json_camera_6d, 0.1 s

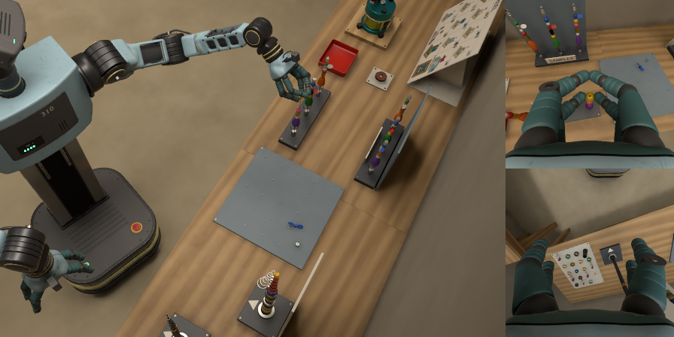R -423 248 1100, -5 46 88, 75 -57 34, 112, tips 19 -66 131, 19 66 131, -19 66 131, -19 -66 131. L 146 -220 1490, 60 74 30, -64 67 -39, 0, tips 19 6 130, 19 -7 130, -19 -13 131, -19 14 131. Base. Camera 2239, 5 -46 -88
{"right": {"position": [-0.423, 0.248, 1.100], "rotation": [-0.661, -0.678, 0.320, 0.749, -0.570, 0.339], "gripper": 0.112, "thumb": [0.019, -0.066, 0.131], "index": [0.019, 0.066, 0.131], "middle": [-0.019, 0.066, 0.131], "ring": [-0.019, -0.066, 0.131]}, "left": {"position": [0.146, -0.220, 1.490], "rotation": [0.489, -0.036, -0.871, -0.636, 0.669, -0.385], "gripper": 0.000, "thumb": [0.019, 0.006, 0.130], "index": [0.019, -0.007, 0.130], "middle": [-0.019, -0.013, 0.131], "ring": [-0.019, 0.014, 0.131]}, "base": [0.000, 0.000, 0.000]}

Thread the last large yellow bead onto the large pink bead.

{"right": {"position": [-0.423, 0.248, 1.100], "rotation": [-0.661, -0.679, 0.320, 0.749, -0.570, 0.338], "gripper": 0.112, "thumb": [0.019, -0.066, 0.131], "index": [0.019, 0.066, 0.131], "middle": [-0.019, 0.066, 0.131], "ring": [-0.019, -0.066, 0.131]}, "left": {"position": [0.151, -0.216, 1.491], "rotation": [0.489, -0.037, -0.872, -0.635, 0.670, -0.385], "gripper": 0.000, "thumb": [0.019, 0.004, 0.129], "index": [0.019, -0.004, 0.129], "middle": [-0.019, -0.007, 0.129], "ring": [-0.019, 0.009, 0.129]}, "base": [0.000, 0.000, 0.000]}
